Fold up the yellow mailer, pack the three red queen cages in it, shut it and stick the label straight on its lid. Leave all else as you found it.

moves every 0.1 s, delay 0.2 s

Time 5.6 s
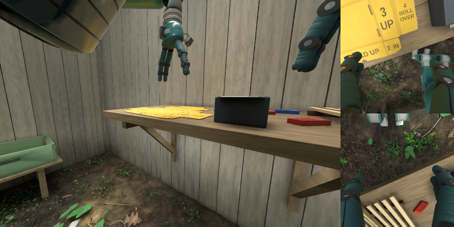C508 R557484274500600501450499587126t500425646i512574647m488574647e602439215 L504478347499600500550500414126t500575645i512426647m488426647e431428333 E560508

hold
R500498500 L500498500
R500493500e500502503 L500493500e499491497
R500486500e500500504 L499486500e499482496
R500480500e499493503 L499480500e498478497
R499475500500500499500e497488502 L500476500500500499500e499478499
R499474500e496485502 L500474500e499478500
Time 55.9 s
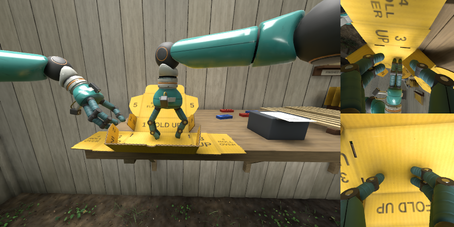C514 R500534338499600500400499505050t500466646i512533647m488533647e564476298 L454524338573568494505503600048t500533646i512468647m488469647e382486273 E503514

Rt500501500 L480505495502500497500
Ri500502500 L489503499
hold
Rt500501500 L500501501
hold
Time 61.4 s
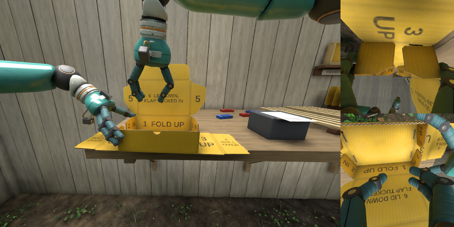C514 R486501336486593533401485500038t500473646i512528647m488528647e566460299 L471528334576564496505501600126t500584639i512421642m488419641e386491274 E503514

Rt500505498i500496499m500497499
Rt500500499i500497500m500498500 Lt500496502i500502501m500506503
Rt500502500i500498500 Lm500506503
Rt500504499i500497499m500496499 Lt500496502
Rt500498501i500499500m500499500 Lt500492504i500505503m500509505
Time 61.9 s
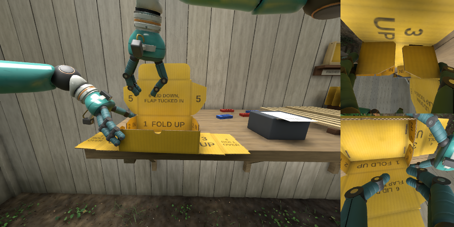C514 R484500337485592535401484499031t500477645i512524646m488524646e565459299 L471528334576564496505500600126t500583640i512422643m488422643e386491274 E503514

hold
Rm500501501 Lt500492504i500505503m500509504
Lt500493504i500505502m500510504
Lt500492505i500506503m500512505
R500500501 Lt500491504i500510504m500510504
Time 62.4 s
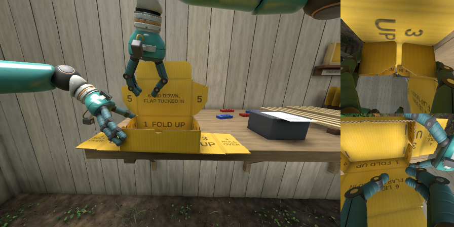C514 R484500337485593535401484499031t500475646i512523646m488524647e565459299 L471528334576564496505500600126t500577643i512427646m488426646e386491274 E503514

R500500503t500501500m500499500 Lt500489505i500513505m500510504
R500501518 Lt500484505i500518505m500514504
R501502535 Li500519505
R502502545 Li500519505
R501502544500500501500 Lm500510503
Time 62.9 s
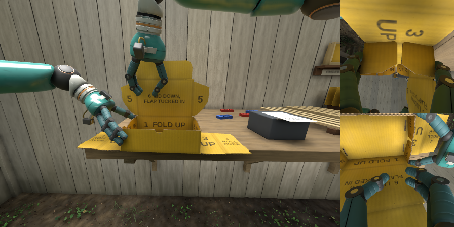C514 R484500344485593535401484499030t500476646i512523646m488523647e562460299 L471528334576564496505500600126t500577644i512430648m488429647e386491274 E503514

R501501529 Lt500485505i500516504m500508502
R502500510 Lt500485506i500514504m500506502
R507497481e519496500 Lt500486506m500505502
R514495457500500500500t500502500i500499500m500498500 Lt500487505i500512503m500504501
R529499456496500502500t500503499m500498499 Lt500486505i500513503
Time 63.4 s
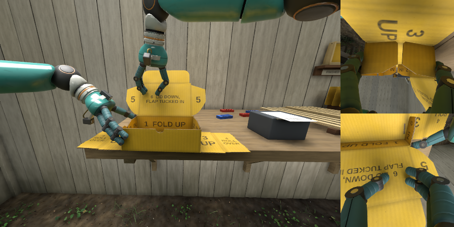C514 R486500353484592534401483499030t500476646i512523646m488523647e560459299 L471528334576564496505500600126t500579644i512431649m488429647e386491274 E503514

R544506470490499506500t500509497i500494498m500493498 Lt500485506i500515504m500505502
R554512480486498508500t500514495i500489497m500489497 Lt500486505
R556517483485498508500t500500501i500497501m500499501 Li500514504m500504502
R555521484487498511500t500502500i500498500m500498500e559522477 Lt500485505i500516504m500505502
R557525486488498515500t500493503i500503502m500504502e562525469
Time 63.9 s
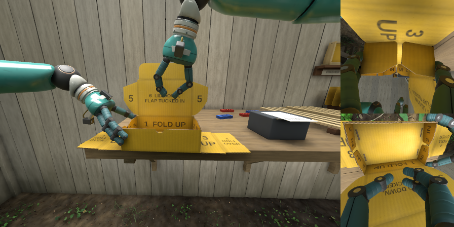C514 R508503337474595519404473500012t500487642i512516645m488515645e589466294 L471528334576564496505500600126t500578644i512430648m488428647e386491274 E503514

R554530488490498518500
R549538491492499521500
R531546494495499521500
R512552498499500519500
R496541500500500513500
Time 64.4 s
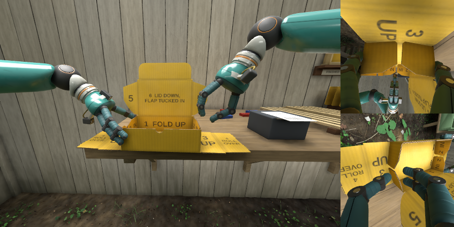C514 R533521331442582503418442504021t500480645i512519647m488518647e617484275 L471528334576565496505500600126t500577644i512430648m488428647e385491274 E503514

R485519501500500506500
R482503502
R482502501
R486502500i500503501m500504501
R491502499
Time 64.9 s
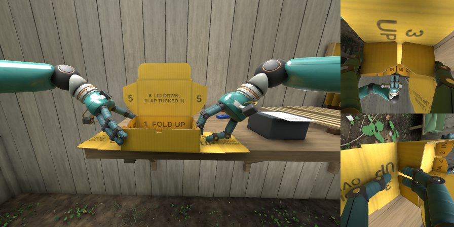C514 R529531332432574503427432504018t500480645i512515646m488515646e616493272 L471528334576565496505500600126t500578644i512430648m488428646e385491274 E503514

R501500498i500507502m500507501
R513497495t500499500i500509502m500509502e510491494 Lt500486505i500515504
R522487487503509499500t500497500i500511501m500510501 L502504498
R526478477507523500500i500505500m500504500 L499504496500499500500
R528479467507526501500t500497500 L497503494
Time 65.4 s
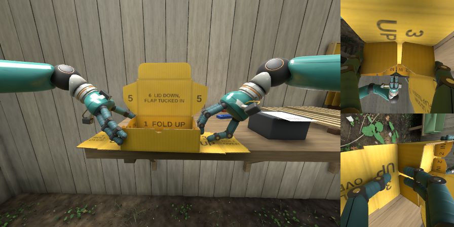C514 R533529329433573508427432507026t500479645i512522647m488522647e622490268 L471528334576564496505500600126t500577644i512430648m488428646e386491274 E503514

R534489460505519502500i500499500m500499500 L494503492500499500500
R535506461502510501500 L492503492500498500500
R527523471 L492503493
R514531486 L494503495
R499529500500500500500
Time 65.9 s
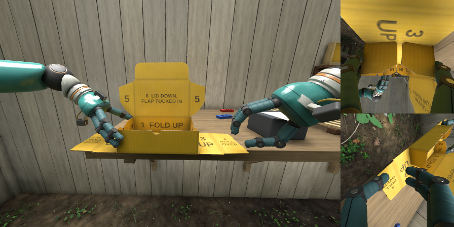C514 R550528312438571533432430523030t500476645i512523647m488523647e640476241 L468528331577564498502500600126t500577644i512430648m488428647e382490271 E503514

R489521509
R485511513
R488504513500500500500
hold
R499500502
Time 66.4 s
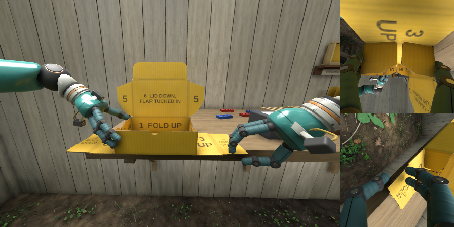C514 R546537315437570533433429522030t500476645i512523647m488523647e637485245 L468528330577564498502500600126t500577644i512430648m488428647e381490270 E503514

hold
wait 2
R500498501
R501486505
R501474509
R497467510
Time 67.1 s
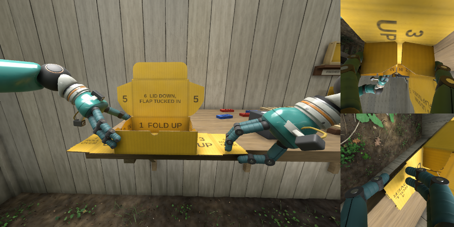C514 R546535317437570533433429523030t500476645i512523647m488523647e636484246 L468528330577564498502500600126t500577644i512430648m488428647e381490270 E503514

R493465511e497486513
R488466509 Le499497500
R483468507
R478470505t500502500
R474474504
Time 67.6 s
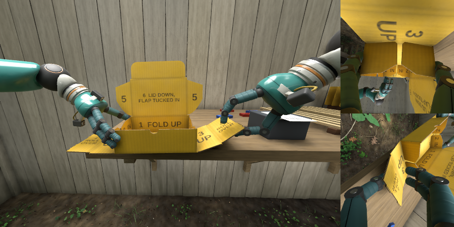C514 R541517321437570533433430523032t500475646i512523647m488523647e634478253 L468528330577564498502500600126t500578644i512430648m488428646e381489270 E503514

R469478503
R467483502
R467488501t500503499
R469493501
R476496501
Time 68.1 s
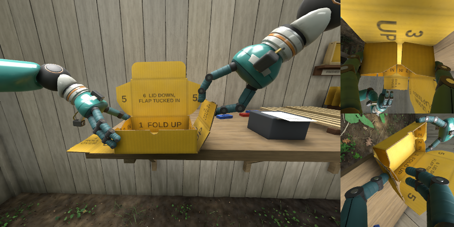C514 R525506322437571533433430523031t500475646i512523647m488523647e625479267 L468528330577564498502500600126t500577644i512430648m488428647e381489270 E503514

R487499501
R510502500
R531506499
R540512498
R537517498
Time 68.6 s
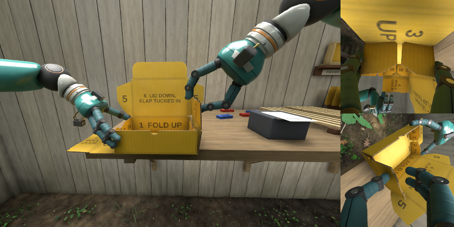C514 R525506322437571533433430523029t500477645i512523647m488523647e625480267 L468528330577564498502500600126t500577644i512430648m488428647e381489270 E503514

R536520499
R536519499500499500500i500499500m500499500e517490472
R541509496499494498500t500504499i500496499m500496499e516486472
R545498494499489496500t500509498i500492498m500492498e511484478 L498503500
R538497499499486495500t500501500i500498500m500498500e505490490
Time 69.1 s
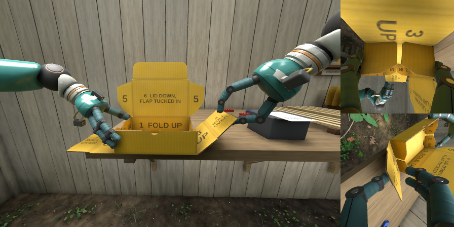C514 R546514321437571531431430520027t500478645i512522647m488522647e636476251 L468528330577564498503500600126t500577644i512430648m488428647e381489270 E503514

R528505506498485494500t500505499i500495499m500495499
R516517517498486493500t500496502i500502501m500502501
R507528523498486492500
R499528520499489493500
R495521513501493495500
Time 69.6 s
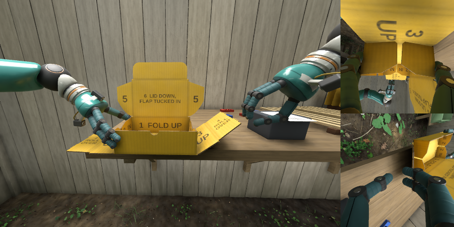C514 R559520326440579512421439503021t500481645i512519646m488519646e633479255 L468528330577564498503500600126t500577644i512430648m488428647e381489270 E503514

R496511506501496497500t500499500
hold
hold
hold
R489502502500501501500
R479503504500501503500t500499500i500501500m500501500
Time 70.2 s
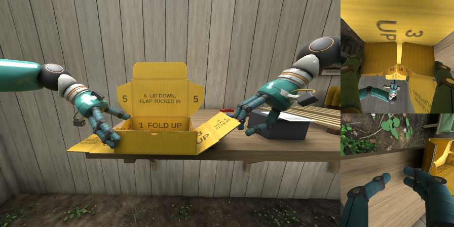C514 R558526329443582508418443496024t500479646i512520647m488520647e629482260 L468528330577564498503500600126t500577644i512430648m488428647e381489270 E503514

R473498504500500505500
R472491503501500507500t500497500i500503500m500504500
R472486502501499508500i500503500
R474485501500499507500t500497500i500504500m500505500
R472487501500500506500t500497500i500503500m500505500e492501510
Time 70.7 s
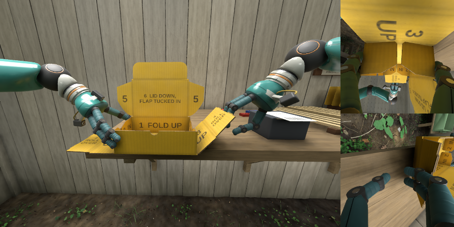C514 R546524331436576509423436497027t500477646i512521647m488521647e625487265 L468528330577564498503500600126t500577644i512430648m488428647e381489270 E503514

R470489501500500504500t500496500i500504500m500506500
R472488501500500502500m500506500
R476485501500500502500t500497500i500504500m500507500
R481483500t500497500m500507500
R483484500500500499500t500496500i500504500m500507500 Lt500490504i500511503m500504501
